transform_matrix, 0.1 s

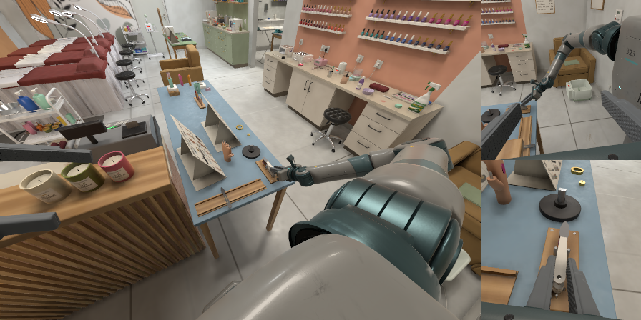R 487 -574 73, 77 -16 -62, -21 -98 -1, 18. L 399 75 576, -31 -88 -35, -95 29 10, 128. Base. Camera 118 -51 780, 55 -42 -72, -60 -80 0
right matrix: 0.606 -0.207 0.768 0.487 -0.133 -0.978 -0.159 -0.574 0.784 -0.005 -0.620 0.073; gripper: 0.018
left matrix: -0.016 -0.952 -0.307 0.399 -0.364 0.291 -0.885 0.075 0.931 0.097 -0.351 0.576; gripper: 0.128
base: 0.000 0.000 0.000

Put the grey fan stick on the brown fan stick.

right matrix: 0.606 -0.209 0.767 0.488 -0.132 -0.978 -0.162 -0.577 0.784 -0.003 -0.620 0.071; gripper: 0.012
left matrix: -0.017 -0.952 -0.307 0.399 -0.362 0.292 -0.885 0.076 0.932 0.096 -0.350 0.576
